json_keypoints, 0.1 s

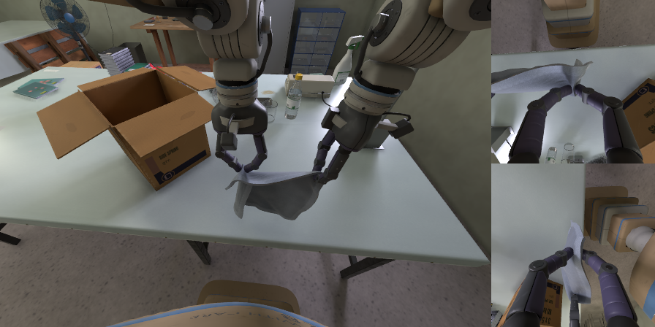R 343 -121 1017, -5 14 -99, -100 8 6, 0, tips 0 -7 147, 0 10 148. L 345 33 1015, -6 -5 -100, 2 100 -5, 1, tips 0 10 145, 0 -8 145. Head 5 48. Camera 107 6 1294, 66 6 -75, 9 -100 0
{"right": {"points": [349.3, -137.3, 1135.5, 353.2, -121.6, 1016.2, 333.3, -120.0, 1017.4], "thumb": [0.0, -6.6, 147.3], "index": [0.0, 10.0, 147.7]}, "left": {"points": [352.3, 38.5, 1134.6, 345.5, 43.2, 1014.4, 345.2, 22.2, 1015.4], "thumb": [0.0, 9.8, 145.0], "index": [0.0, -7.9, 145.1]}, "head": [0.089, 0.838]}

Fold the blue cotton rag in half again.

{"right": {"points": [349.4, -137.2, 1135.5, 353.7, -121.5, 1016.1, 333.2, -119.9, 1017.4], "thumb": [0.0, 9.8, 139.1], "index": [0.0, -13.0, 136.4]}, "left": {"points": [352.4, 38.7, 1134.5, 345.6, 42.9, 1014.4, 345.3, 22.9, 1015.4], "thumb": [0.0, -1.3, 139.9], "index": [0.0, 7.1, 137.8]}}
